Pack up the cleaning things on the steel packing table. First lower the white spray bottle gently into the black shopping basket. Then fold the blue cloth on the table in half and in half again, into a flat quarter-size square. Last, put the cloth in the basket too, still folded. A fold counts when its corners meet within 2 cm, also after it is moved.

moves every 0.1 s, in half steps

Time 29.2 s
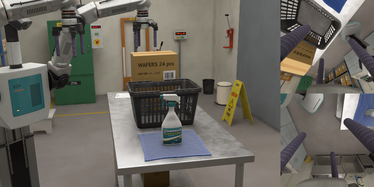C514 R415543601500600500561500579116e328504562 L500544686500600500439500421116e407504662

R496498500 L496498500
R500504500500506500500 L498500495501498498500
R507514498501516498500 L501504485499494497500
R517530496503530497500 L505512470498490495500
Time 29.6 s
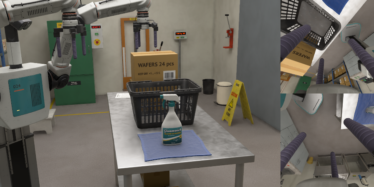C514 R417545602501600500568499573116e329504562 L500545684501600499441500419116e406504661

R527544495506546496500 L510520455497486490500
R536552494507558494500 L514524445498482489500
R538556495507560494500 L515526442498482489500
R538558495507562494500 L515526444498482489500e496522454
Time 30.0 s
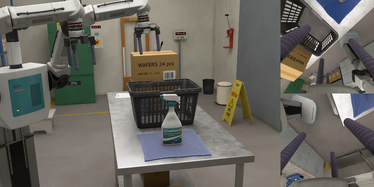C514 R426557600505600504592494538116e333508558 L504551672509600499452503412116e404507653

R538558495505564491500e517514489 L514528445498480489500e497524452
R541558494505566491500e517512494 L517528442496480488500e495522456
R538558495507564492500e521512495 L515528442496480488500e490514469
R529546496505550493500 L510520455497484490500e490500492
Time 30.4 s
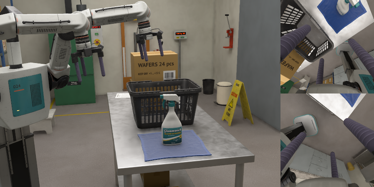C514 R434569599511599504599489495116e337510557 L508558661517599498465505406116e401511644

R511520498503524497500 L503508480e494486517
Le497480531
L495496502498500499500e499480536
L495496502e501480537
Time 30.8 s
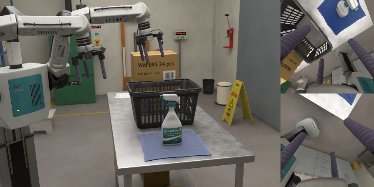C514 R436572599513599504598488485116e337511556 L509559659519598498469504405116e399507650

Le501482537
Le502484539
R501502498500504500500 L498500495e504486536
R514522497501526496500 L505508476500492496500e502498505
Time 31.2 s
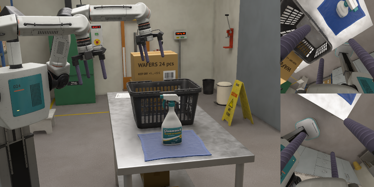C514 R437573599513599504597488481116e338511557 L509559658520598498469504405116e398502658

R530548494504550495493 L512520456497484490500
R540560491508562495500 L516528440498480489500
R541560492513564494487 L517528438498480489500
R540560496515562495500 L516528440496480488500
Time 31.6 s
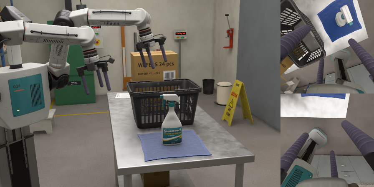C514 R445584598518598503581487443103e343514557 L513565647526596500483505402116e397506650

R537560497517562494494 L515526444496480488500
R539558498517564494500e528520500 L514526445496480488500e503516474
R540558496517562494493 L515526444496480488500e507510488
R540558496517562494500 L517526444496480488500e511510489
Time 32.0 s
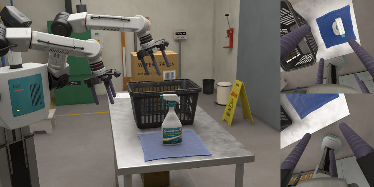C514 R456600597524597507540496408090e349518557 L518572633536593502501502400116e397509644

R541558494517564494494 L517528444498480489500e513514488
R543558495517564494500 L514532445498484489500e519514490
R541558494517562494496 L513536449498488493500e522514493
R539554493517560494500 L510540457498492495500e529512498
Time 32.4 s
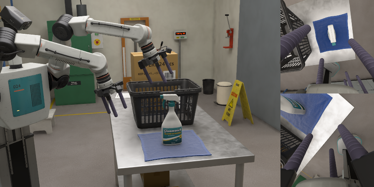C514 R464612596530595506498507400080e356522560 L522579622541591506512501401116e400511642

R536552494517556494500 L508542462e529514496
R527540497513544494500 L503534474e526516495
R516524497508528496500 L500522483e520512497
R505510498503514497500 L499508491e515508499
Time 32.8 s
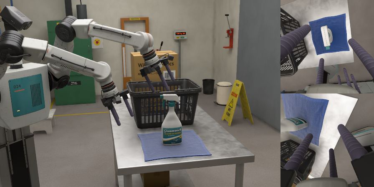C514 R471621595535594505465517408080e361526563 L524587616542591506513500401116e403513642

hold
hold
R496496499500500500500
hold
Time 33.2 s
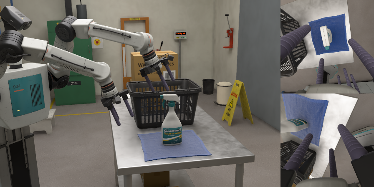C514 R471621595535593504465518408080e361526563 L524587615542591505513500401116e404513642

hold
L496498500
R496498500
R493496502
R494496500
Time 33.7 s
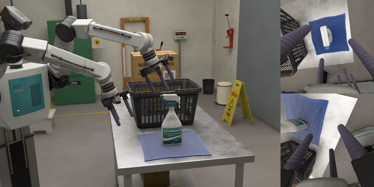C514 R471621595535594504465518408080e361525563 L524588615542591505513500401116e404513642

hold
hold
L502506501
L507518503
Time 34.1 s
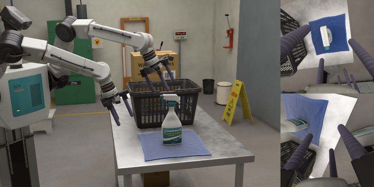C514 R471621595535593504465518408080e361525563 L524588615542591505513500401116e404513642

L516536504
L522548504
L525554503
L523552502
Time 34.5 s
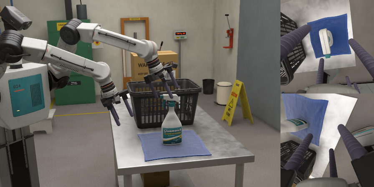C514 R471621595535593504465518408080e361525563 L529598616542591505513500401116e410517641

L518544503
L514532503
L507520503
L502510501
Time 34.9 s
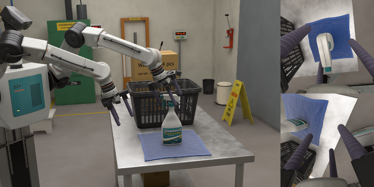C514 R471621595535593504465518408080e361525563 L533607617542591505513500401116e415521640

L498504499
hold
hold
L496496500500500500460
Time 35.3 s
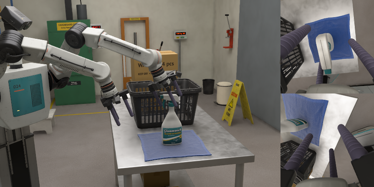C514 R471621595535593504465518408080e361525563 L533608617542591505513500401116e415521640

L496496500500500500460
L496496499500500500460
L498496499500500500460
L498498499501500498460
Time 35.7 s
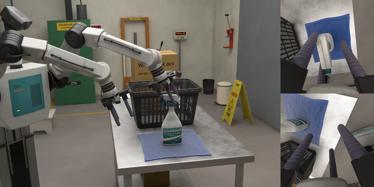C514 R471621595535593504465518408080e361525563 L533607617542591505513500401059e415521640

L496498500501500498460
L496498500500500500462
L496498499
hold
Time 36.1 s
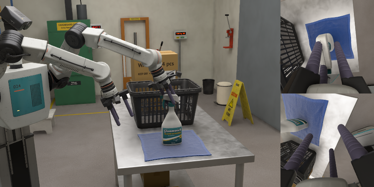C514 R471621595535593504465518408080e361525563 L533608617542590506513500401037e415521640

hold
L496488499
L496476499
L492452499
L489422500
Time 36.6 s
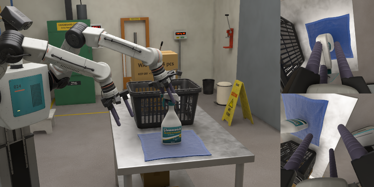C514 R472622594535594504465517408080e361525563 L533605617541591506513500401037e415520641

L483390500
L479378499
L480380497
L482386497
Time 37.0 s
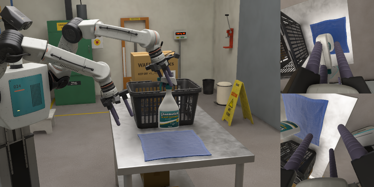C514 R471621595535593504465518408080e360525563 L530582617540591506513500401037e410514645

L485386501
L485386507
L488390521
L490396539
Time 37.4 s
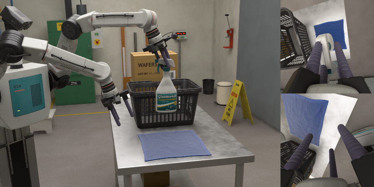C514 R471621594535594504465518408080e361525563 L528560618540591506513500401037e409511650

L495408558
L501418573e510488531
L505440583
L509460591
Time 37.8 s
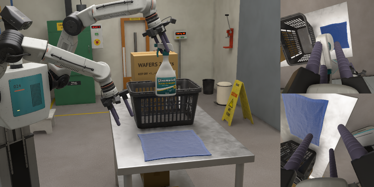C514 R471621595535594504465518408080e361525563 L529544634542591505513500401037e409506659

L510478598
L511484602
L513492603
L513490603500502500500
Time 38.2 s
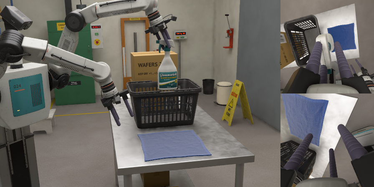C514 R471621595535594504465518408080e361525563 L533542656542591505513500401037e409503670

L513490603
L512488605
L511490602
L512490600
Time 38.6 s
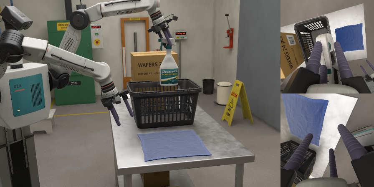C514 R471621595535594504465518408080e361525563 L537542680542591505512500401037e412502682

L514494599
L516500595
L521516587
L525536571
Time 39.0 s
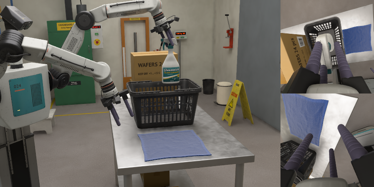C514 R471621595535593504465518408080e361525563 L542544699542591505512500401037e417504693

L526560550
L525576531
L519588511
L515592501
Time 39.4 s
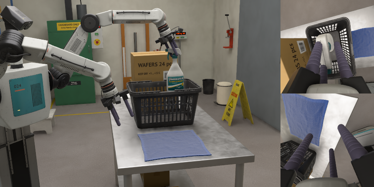C514 R471621595535594504465517408080e361525563 L550563710543590505512500401037e423508697

L511588498
L510580497e540530489
L507560498
L501536496
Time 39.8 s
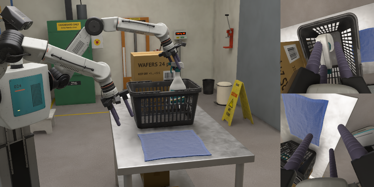C514 R471621595535594504465517408080e360525563 L554581711543590505512500401037e428512696

L495508496
hold
hold
L494488498
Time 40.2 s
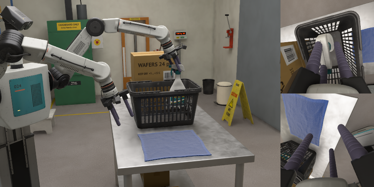C514 R471621595535593504465518408080e360525563 L554585710542591505512500401037e429513696

L496492499
L494500498
L494510500
L492526499
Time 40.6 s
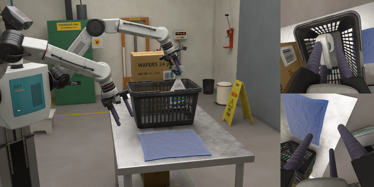C514 R471621595535594504465517408080e360525563 L555588710542591505512500401037e430513696

L492540499
L492548499
L492548499
L492540499
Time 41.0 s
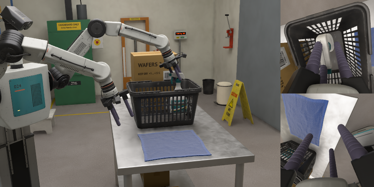C514 R471621595535594504465517408080e360525563 L555600710543590505512500401037e432515695

L492528499
L492516499
L492508499
L493500497
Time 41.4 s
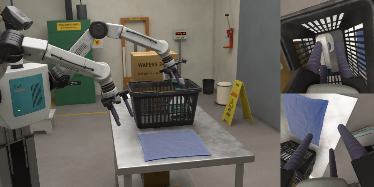C514 R471621595535594504465517408080e360525563 L554607711542591505512500401037e433517696

L494496498
L494494500
hold
hold
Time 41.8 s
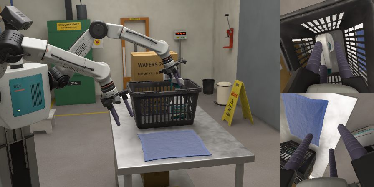C514 R471621595535593504465518408080e360525563 L554607710542591505512500401037e434517695

L496500500500500500540
L496500499500500500540
L496500500500500500540
L496502500500500500526
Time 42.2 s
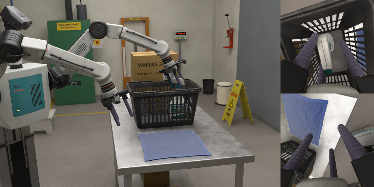C514 R471621595535593504465518408080e361525563 L554607710542590505512500401077e434517695

hold
hold
L494494500
L490482498
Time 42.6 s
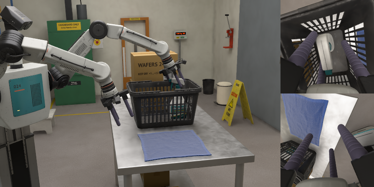C514 R471621595535594504465518408080e361525563 L554608710542591505512500401077e434517695

L485468499
L480452497
L475440497
L474434497
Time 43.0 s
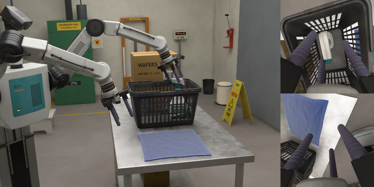C514 R471621595535594504465518408080e361525563 L551599710542590505512500401079e429513695

L474436497
L477448498
L484462498
L492480499
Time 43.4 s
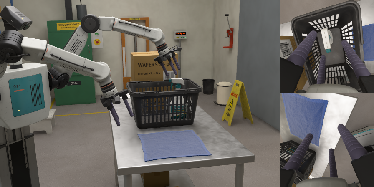C514 R471621595535593504465518408080e361526563 L547588709543590505512500401079e423508695

hold
hold
hold
L494496500
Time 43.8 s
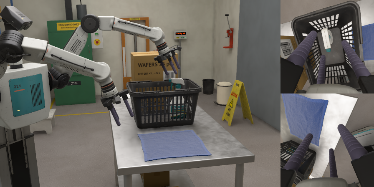C514 R471621595535594504465518408080e361526563 L547587709542591505512500401079e423508695

L492492499
hold
hold
L496498499
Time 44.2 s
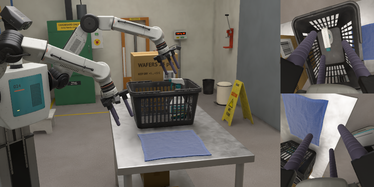C514 R471621595535593504465518408080e361525563 L546586709542591505512500401079e422508695

hold
hold
R499500502 L498498489504506501500
R505504504 L503500474506512500500
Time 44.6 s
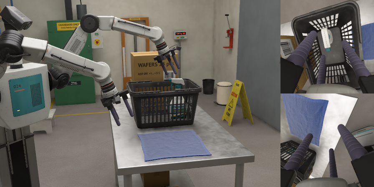C514 R471621595535593504465518408080e361526563 L546587708542591505510501401079e423508694

R512510509 L513504447511522500500
R517516511 L520508422517534500500
R522520515 L524510407522540499500
R524522515 L524512400523542500500
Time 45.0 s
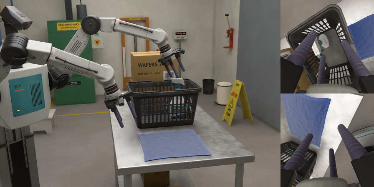C514 R476625597535594504464517408080e365530565 L551589693543590506487513402079e426510688

R524522515 L525512398523544500500
R524522515 L525512398522546499500
R525522518 L525512398522546499500
R525522518 L527512399523544500500
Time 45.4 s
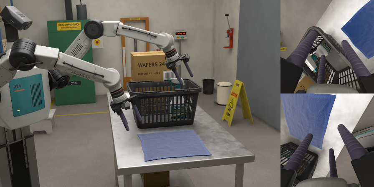C514 R481630600535594504464517408080e371536569 L557592673544589507458527413079e432516679

R524522515 L527514399522544499500
R525522514 L524516400522544499500
R524522515 L520530411520540499500
R523522517 L518548423518536498500
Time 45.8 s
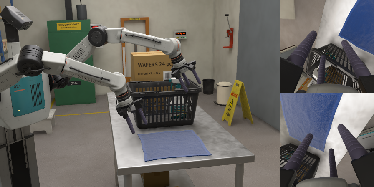C514 R488636605535594504465517408080e377543573 L564598649546588508431541441079e439526669

R524522515 L514568439513530499500
R525522518e526550516 L511582448511524498500
R523522517e526556510 L510592457511522498500
R524522515e524562509 L508594456511522500500
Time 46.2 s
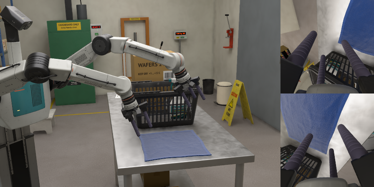C514 R494642609535594504465517408080e382552577 L568616637548587507421547461079e445537662

R525520514e524562515 L507594458511522500500
R524522515e523564519 L508594456511522500500
R522518515e521564518 L508584462509520499500
R518516515e517568513 L506570468507518498500
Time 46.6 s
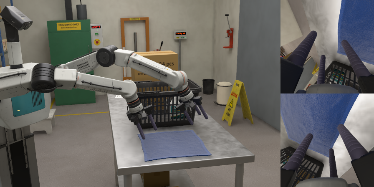C514 R501647612535594504465517408080e386564580 L571637627548587507415549479079e450552656

R515514512e514576507 L504560472507516498500
R510510508e511574506 L500546477505512498500
R506508502e506560507 L499532485503508499500
Re502538505 L498514493
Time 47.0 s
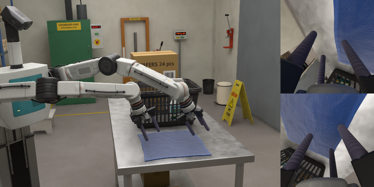C514 R504650614535594504465518408080e388577580 L572648622549587506414550489079e452562654

hold
hold
hold
hold
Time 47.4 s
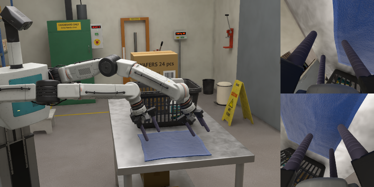C514 R504650614535593504465518408080e388578579 L572649622550587506414550489079e453562654

R496500499 L496498500
R496508499 L496508500
R496518500e503528510 L496518500
R497532501e503546510 L495530502
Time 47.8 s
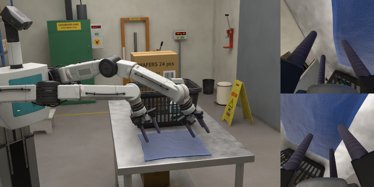C514 R504652614535593504465518408080e388580579 L572651622550587506414550489079e453564653

R497540501 L496538500
R496536500 L496534500
R496524500e498556510 L496524500
R494514500e499558508 L495514502
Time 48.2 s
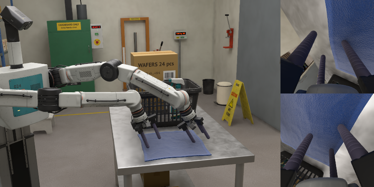C514 R505660614535594504465518408080e389589580 L573659622550587506414550489079e454569653

R493512495e498544510 L493508502
R495506496 L494502500
R496500500
hold
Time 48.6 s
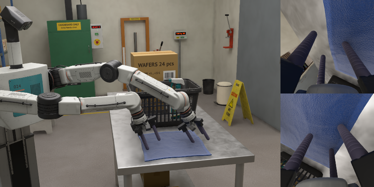C514 R504662614535594504465518408080e388594580 L572660622550587506414550489079e454570653

L496500500
hold
R496504499
R496508499
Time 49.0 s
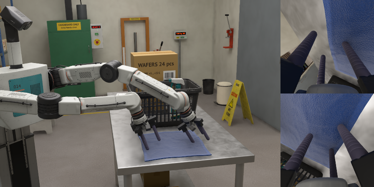C514 R504662614535594504465518408080e388594580 L572660622550587506414550489079e454570653

hold
hold
R494506500500500500490 L494502500500500500480
R492504499500500500490 L491502501500500500467
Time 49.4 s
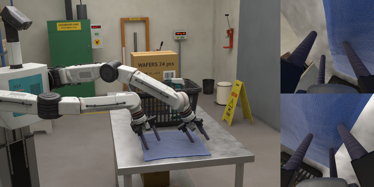C514 R504662614535594505465518408080e388594580 L572660622550587506414550489079e454570653

R490506498500500500490 L489504500
R488506498 L489506500500500500460
R487508500 L490502498501500498480
R487508500 L490500498501500498484
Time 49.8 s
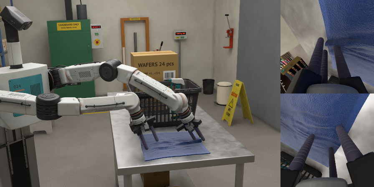C514 R502662614535594505465518408069e388594577 L570662622550586506414550489027e453569652

R488508498500500500490 L490500498
R488510498500500500490 L492500499500500500488
R488508498500500500490 L490502498
R487510500500500500490 L490502498
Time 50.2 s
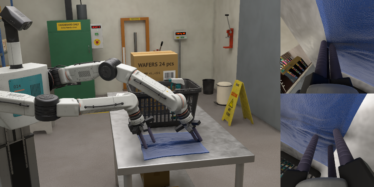C514 R501663614535593505465518408049e387595574 L569662622550586506414550489009e453567651

R492508499500500500490
R494508498500500500490 L496500500500500500497e510514514
R496506499500500500490 L496500500500500500506e517514523
R496506499500502500490 L497500503e514514520
